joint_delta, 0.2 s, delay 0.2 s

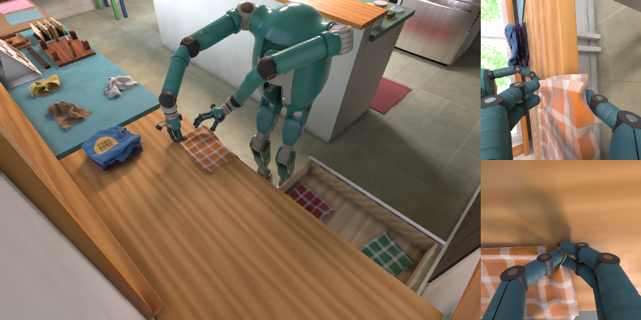R joints 75 40 -80 51 -89 71 -51, 581 -256 795, 0 1 -100, -23 -97 -1, 0, tips 0 -6 142, 12 7 144, -12 7 144. L joints 98 -16 -132 72 -163 61 -38, 448 -224 786, 79 -42 -44, -39 20 -90, 57, tips 0 38 145, 12 -37 147, -12 -37 147. Torso joints 489. Base. Camera 1222 575 1761, -54 -39 -74, -58 82 0

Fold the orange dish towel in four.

R498499499498500499499500t500520488i500483491m500483491 L516505509529505516502487t500493500i500506500m500506500 B500500500
